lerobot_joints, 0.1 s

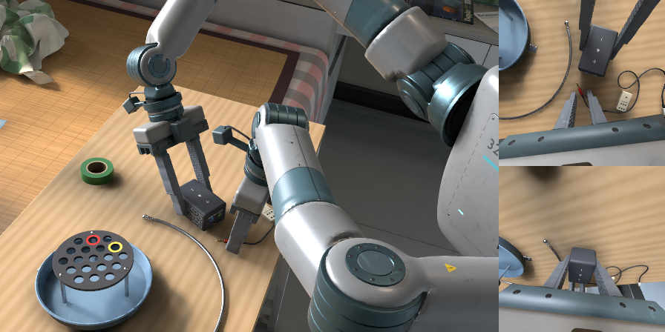R joints -37 119 7 112 141 -52 78, 437 -387 23, -16 48 -87, -95 -31 0, 55. L joints 91 -18 -95 95 -98 81 -113, 402 -276 15, 10 -11 -99, -73 -69 0, 26. Torso joints 586. Camera 793 316 755, -43 -65 -63, -88 47 12
{"right_j1.pos": -36.7, "right_j2.pos": 119.2, "right_j3.pos": 7.1, "right_j4.pos": 112.2, "right_j5.pos": 140.7, "right_j6.pos": -52.2, "right_j7.pos": 77.5, "right_grip.pos": 43, "left_j1.pos": 90.8, "left_j2.pos": -17.7, "left_j3.pos": -95.0, "left_j4.pos": 94.6, "left_j5.pos": -97.9, "left_j6.pos": 80.9, "left_j7.pos": -113.4, "left_grip.pos": 20, "t1.pos": 585.6}

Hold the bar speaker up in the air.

{"right_j1.pos": -36.7, "right_j2.pos": 119.2, "right_j3.pos": 7.1, "right_j4.pos": 112.2, "right_j5.pos": 140.7, "right_j6.pos": -52.2, "right_j7.pos": 77.6, "right_grip.pos": 35, "left_j1.pos": 91.2, "left_j2.pos": -17.8, "left_j3.pos": -94.6, "left_j4.pos": 94.5, "left_j5.pos": -97.4, "left_j6.pos": 81.3, "left_j7.pos": -113.0, "left_grip.pos": 36, "t1.pos": 585.6}
